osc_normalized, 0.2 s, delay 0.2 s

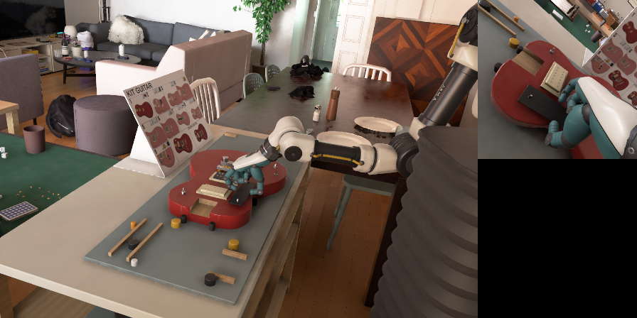R 506 -284 56, 1 3 -100, 94 -34 0, 24, tips 16 20 107, 17 72 108, 6 45 63, -10 43 56, -22 42 51. Base. Camera 601 740 604, -7 -92 -40, -100 3 9

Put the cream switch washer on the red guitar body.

[0.003, -0.007, 0.043, 0.000, 0.000, 0.000, 0.40, 0.002, -0.002, -0.006, -0.001, -0.003, -0.006, 0.000, -0.001, 0.015, 0.007, -0.015, 0.008, 0.000, -0.008, -0.001, 0.000, 0.000, 0.000]
